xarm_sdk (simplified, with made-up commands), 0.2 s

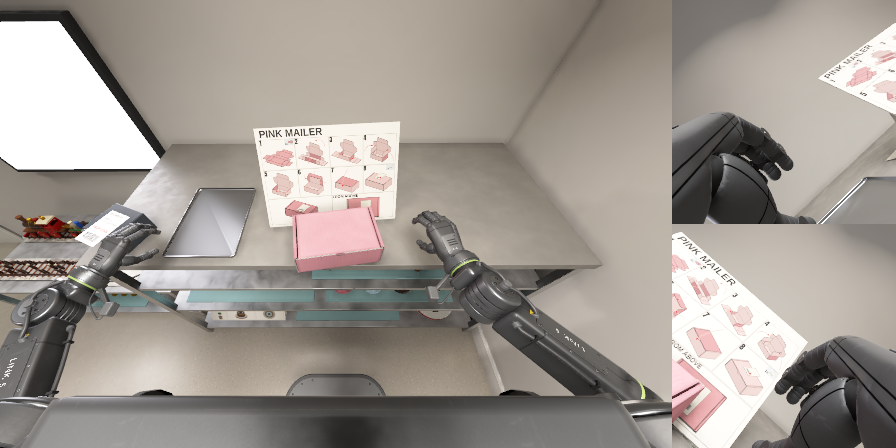R 451 -206 1010, 68 19 -71, 68 18 71, 40, tips 13 13 104, 18 65 105, 3 66 105, -11 66 102, -23 68 91. L 441 454 984, 73 -28 -62, -57 23 -79, 40, tips 12 -13 105, 17 -65 105, 3 -66 105, -11 -66 102, -23 -68 92. Base. Head 0 52. Camera 128 -6 1453, 62 0 -79, 0 -100 0
right.set_servo_cartesian([450.8, -205.9, 1010.1, 135.1, -0.3, 105.1])
right.set_gripper_position(418)
right.move_thumb(12.6, 13.3, 104.3)
right.move_index(17.6, 65.3, 105.2)
right.move_middle(3.3, 65.8, 105.1)
right.move_ring(-10.6, 66.4, 102.3)
right.move_little(-23.3, 67.5, 91.5)
left.set_servo_cartesian([441.1, 453.9, 984.2, -128.1, 0.4, -111.4])
left.set_gripper_position(424)
left.move_thumb(12.4, -13.0, 104.7)
left.move_index(17.4, -65.5, 105.5)
left.move_middle(3.0, -66.0, 105.2)
left.move_ring(-10.5, -66.0, 102.0)
left.move_little(-23.1, -67.9, 91.9)
base.move(0.0, 0.0, 0.0)
head.move(0.0, 51.7)

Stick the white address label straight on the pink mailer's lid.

right.set_servo_cartesian([450.0, -203.4, 1010.9, 135.1, 0.0, 105.1])
right.set_gripper_position(415)
right.move_thumb(12.8, 13.2, 104.3)
right.move_index(17.6, 65.4, 105.2)
right.move_middle(3.3, 65.4, 105.4)
right.move_ring(-10.6, 67.0, 102.3)
right.move_little(-22.8, 67.3, 91.8)
left.set_servo_cartesian([440.3, 456.4, 983.3, -128.1, 0.2, -111.4])
left.move_thumb(12.4, -12.5, 104.6)
left.move_ring(-10.5, -65.9, 102.0)
left.move_little(-23.1, -67.7, 91.9)
base.move(-3.8, 32.0, 0.0)
